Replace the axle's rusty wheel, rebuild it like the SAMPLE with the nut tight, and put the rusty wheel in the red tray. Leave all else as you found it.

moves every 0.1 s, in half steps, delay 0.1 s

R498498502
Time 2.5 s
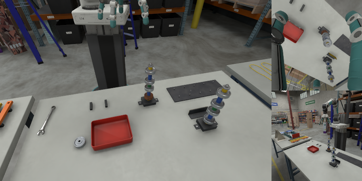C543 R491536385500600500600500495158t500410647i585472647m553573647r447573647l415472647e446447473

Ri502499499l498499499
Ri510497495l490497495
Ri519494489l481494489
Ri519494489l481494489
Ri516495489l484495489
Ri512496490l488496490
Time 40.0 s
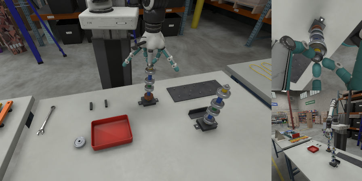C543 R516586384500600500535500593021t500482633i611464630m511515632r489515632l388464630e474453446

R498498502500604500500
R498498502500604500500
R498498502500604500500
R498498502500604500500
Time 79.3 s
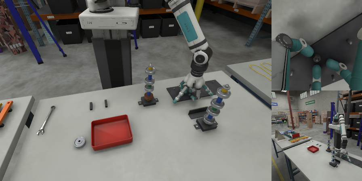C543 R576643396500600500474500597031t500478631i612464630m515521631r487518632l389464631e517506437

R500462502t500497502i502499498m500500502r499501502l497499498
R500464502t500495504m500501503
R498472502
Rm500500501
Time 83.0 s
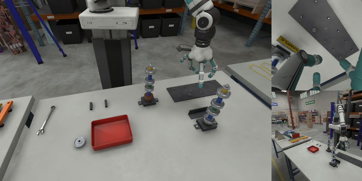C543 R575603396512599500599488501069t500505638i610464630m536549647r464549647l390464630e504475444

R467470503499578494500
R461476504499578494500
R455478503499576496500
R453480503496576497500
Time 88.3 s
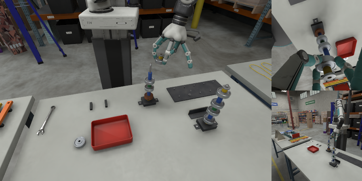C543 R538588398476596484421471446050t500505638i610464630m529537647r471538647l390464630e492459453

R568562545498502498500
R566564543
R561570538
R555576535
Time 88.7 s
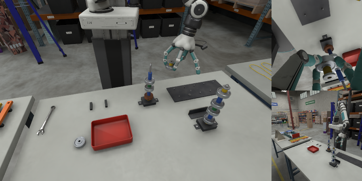C543 R553603407476596484421471447050t500505638i610464630m529537647r471538647l390464630e505470453

R546584532
R536590526
R524592516
R515586510
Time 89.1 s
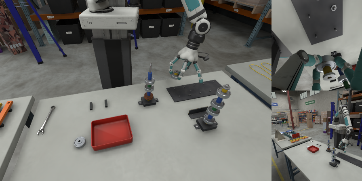C543 R561623412476596484421471447050t500505638i610464630m529537647r471538647l390464630e516485452

R507564507
R501538504
R498516502
hold
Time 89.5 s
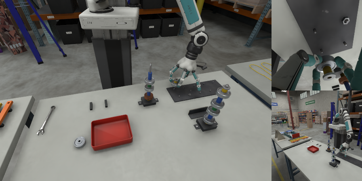C543 R563633413476596484421471446050t500505638i610464630m529537647r471538647l390464630e520493451

R498496500
hold
hold
hold
R500510502500500498500
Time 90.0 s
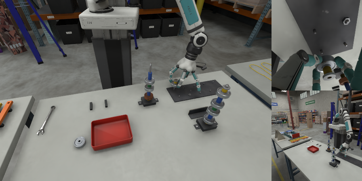C543 R563633413477596484420472446050t500505638i610464630m529537647r471538647l390464630e520493451

R500524502
R500530502
R500526502500498498500
R498522502
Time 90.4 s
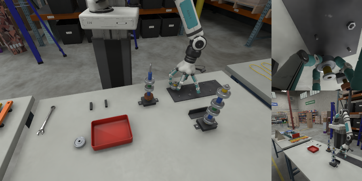C543 R563639413478596484420473446050t500505638i610464630m529537647r471538647l390464630e521497450

R496516501
R498508502
hold
hold
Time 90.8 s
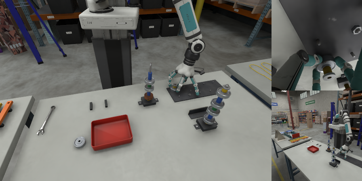C543 R563642413478596484420473446050t500505638i610464630m529537647r471538647l390464630e522499450

Rt500499501m505507501r495507501
hold
Rm505507501r495507501
Rm504506500r496506500
Rm502505499r497505499
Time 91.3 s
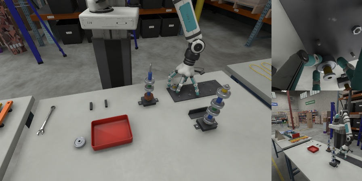C543 R563642413478596484420473446061t500504639i610464630m534544648r466545648l390464630e522499450

hold
Rm501504499r498503499
Rm501503499r499502499
hold
hold
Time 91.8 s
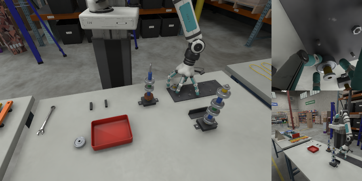C543 R563642413478596484420473446068t500504639i610464630m536549647r464549647l390464630e522499450

R502484502
R503468505
R503442505
R497426504
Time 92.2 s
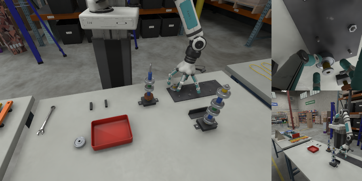C543 R564635414478596484420473446068t500504639i610464630m536549647r464549647l390464630e520494451

R481424491
R459432479
R440434468500502502500
R431434462
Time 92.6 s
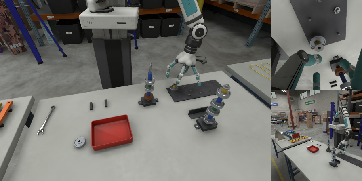C543 R556620410478596484420473446068t500504639i610464630m536549647r464549647l390464630e512480450

R427434460500500502500
R427434460
R427434460500500502500
R427440460
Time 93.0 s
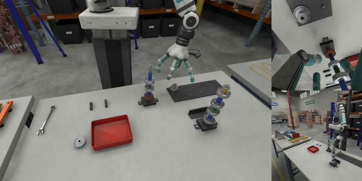C543 R541606400478596484420473446068t500504639i610464630m536550647r464549647l390464630e500468449

R427464460
R431492461
R447518467500500502500
R461532476
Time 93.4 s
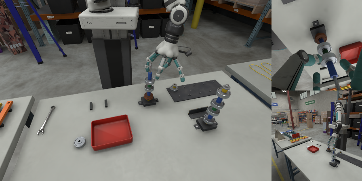C543 R527603392477596484421472446068t500504639i610464630m536550647r464549647l390464630e492464445

R478534486
R488526496
R496512501
hold
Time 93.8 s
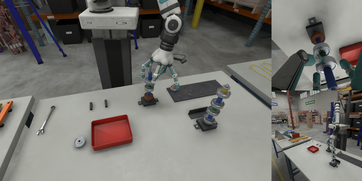C543 R524609390477596484421472446068t500504639i610464630m536550647r464549647l390464630e493467442

hold
Rt500501499m495493500r505493500
hold
Rm495493500r505494500
Rm495494500r505494500
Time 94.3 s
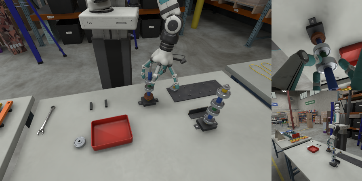C543 R524609390477596484421472446060t500504638i610464630m532544647r468544647l390464630e493467442

Rm496494500r504495500
Rm496494500r504495500
Rm495494499r504495500
Rm494494499r505495499
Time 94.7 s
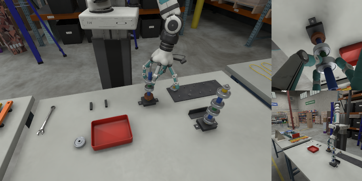C543 R524609390477596484421472446053t500505638i610464630m530539647r470540647l390464630e493467442

Rm493495499r507495499
Rm491496499r508495499
Rm490497499r509496499
hold
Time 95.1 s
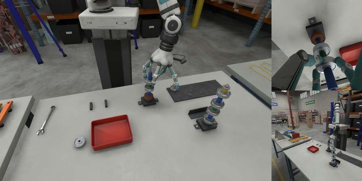C543 R523609390477596484421472446051t500505638i610464630m529538647r471538647l390464630e493467442

R500496502
R498484502
R496466499
R496440501
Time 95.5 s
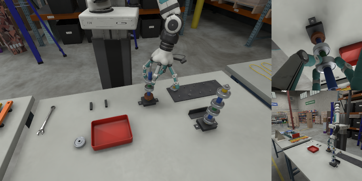C543 R523607390477596484421472446050t500505638i610464630m529538647r471537647l390464630e492465443

R498420502
R498410502
R498410502
R498414502
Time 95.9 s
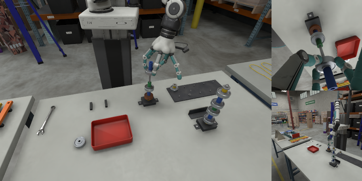C543 R523590389477596484421472446050t500505638i610464630m529537647r471537647l390464630e484456450

R500422502
R507450505
R516482511
R533520520
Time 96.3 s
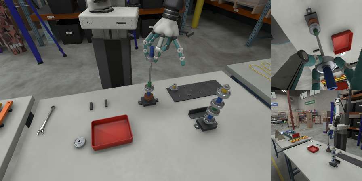C543 R524577390477596484421472446050t500505638i610464630m529537647r471537647l390464630e481452454

R550548526
R560564532
R565568535
R567570537
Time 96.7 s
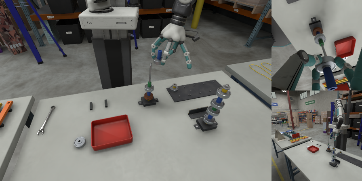C543 R536588396476596484421471446050t500505638i610464630m529537647r471537647l390464630e493460452

R565570537
R565570537
R567570535
R567570535
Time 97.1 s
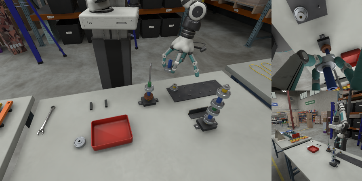C543 R551604403476596484421471446050t500505638i610464630m529537647r471537647l390464630e506473451

R565570537
R565570537
R567570535
R563568535
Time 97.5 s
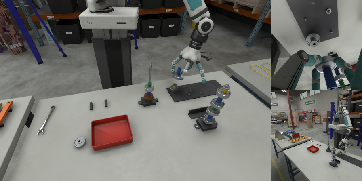C543 R566620411476596484421471446050t500505638i610464630m528537647r471537647l390464630e518489452

R558562532
R543544523
R526526514
R511510508
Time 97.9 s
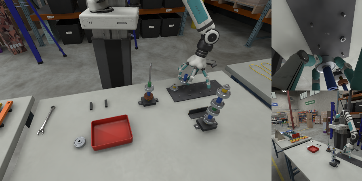C543 R578632417476596484421471446050t500505638i610464630m528537647r471536647l390464630e525501455

hold
hold
hold
R500512500
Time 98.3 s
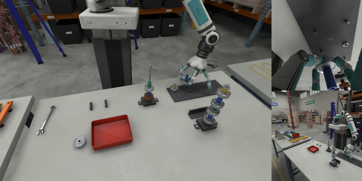C543 R579633417477596484421472446050t500505638i610464630m528537647r471537647l390464630e525502455

R502526502
R500530502
R500526500500502498500
R498522502
